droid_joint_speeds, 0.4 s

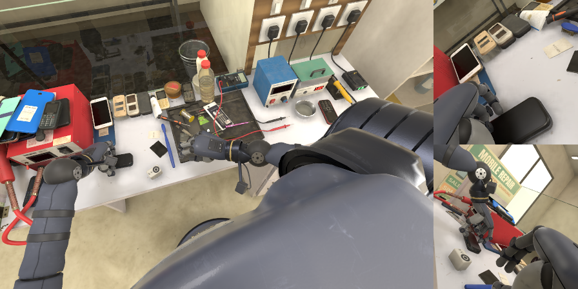R joints -24 45 -25 123 66 -3 -42, 367 -114 86, 47 43 -77, 56 52 64, 18, tips 15 30 124, 24 63 125, 7 63 125, -10 40 66, -22 39 59. L joints 18 20 -33 94 25 -60 11, 529 93 8, -4 -9 -100, -91 41 0, 26, tips 17 -19 107, 16 -75 108, 6 -45 63, -10 -43 56, -22 -41 51. Torso joints 729. Base. Head -35 62. Camera 102 -37 661, 38 -27 -89, -58 -82 0

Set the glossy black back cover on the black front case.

[0.00, 0.00, 0.00, 0.00, 0.00, 0.00, 0.00, 0.81, 0.000, 0.000, 0.000, 0.000, 0.000, 0.000, 0.000, 0.000, 0.000, 0.000, 0.000, 0.000, 0.000, 0.000, 0.000, -0.01, 0.00, 0.00, 0.00, -0.01, 0.01, 0.00, 0.88, 0.000, 0.000, 0.000, 0.000, 0.000, 0.000, 0.000, 0.000, 0.000, 0.000, 0.000, 0.000, 0.000, 0.000, 0.000, 0.000, 0.000, 0.000, 0.000, 0.00, 0.00]
